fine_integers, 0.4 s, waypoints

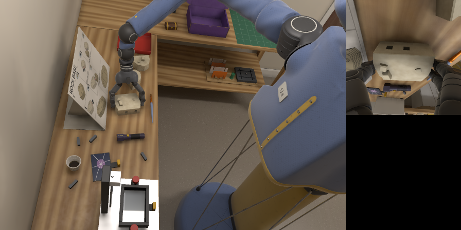R 636 -405 33, -8 42 -90, -98 -18 0, 122, tips 0 -73 177, 15 70 178, -15 72 178. Base. Camera 722 578 1290, -20 -58 -79, -98 9 18
63608,-40463,3328,-21649,18039,4911,12162,0,-7307,17698,1517,7027,17808,-1517,7184,17810,0,0,0

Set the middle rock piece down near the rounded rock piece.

63652,-40449,2971,-21655,18037,4878,12992,0,-7819,17765,1517,7486,17872,-1517,7641,17871,7,3,1
